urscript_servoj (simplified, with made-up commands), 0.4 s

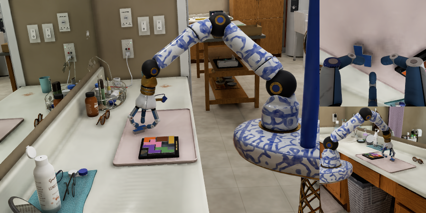R joints 11 43 45 93 -43 47 -70, 583 189 38, 21 7 -97, -50 87 -5, 41, tips 0 -28 133, 25 14 133, -24 14 133. Torso joints 488. Base. Camera -143 1350 591, 45 -83 -33, -89 -46 -7
servoj([0.1887, 0.7556, 0.7930, 1.6270, -0.7563, 0.8284, -1.2134])
rq_move(182)
set_thumb([0.000, -0.028, 0.133])
set_index([0.025, 0.014, 0.133])
set_middle([-0.024, 0.014, 0.133])
set_torso([0.488])
set_base([0.000, 0.000, 0.0000])

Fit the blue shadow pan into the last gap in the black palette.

servoj([0.1081, 0.9826, 0.7705, 1.1968, -0.6761, 1.2289, -1.4353])
rq_move(181)
set_thumb([0.000, -0.029, 0.133])
set_index([0.025, 0.015, 0.133])
set_middle([-0.025, 0.014, 0.133])
set_base([0.000, 0.000, -0.0001])
